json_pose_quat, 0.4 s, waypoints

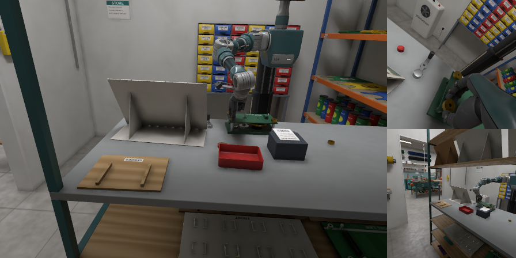R 516 -358 83, 1 -1 -100, -99 10 -1, 19, tips 16 30 124, 24 64 124, 6 65 124, -10 42 56, -22 42 51. Base. Camera 1533 -607 455, -92 6 -39, 5 100 2
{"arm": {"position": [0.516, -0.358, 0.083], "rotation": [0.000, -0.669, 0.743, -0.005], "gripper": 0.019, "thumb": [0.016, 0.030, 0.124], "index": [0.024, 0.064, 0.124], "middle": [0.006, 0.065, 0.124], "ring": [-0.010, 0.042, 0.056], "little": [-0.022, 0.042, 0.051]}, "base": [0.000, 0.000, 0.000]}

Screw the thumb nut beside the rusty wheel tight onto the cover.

{"arm": {"rotation": [0.005, -0.267, 0.964, -0.005], "gripper": 0.004, "thumb": [0.020, 0.052, 0.116], "index": [0.022, 0.054, 0.121], "middle": [0.005, 0.053, 0.119], "ring": [-0.011, 0.042, 0.056]}}
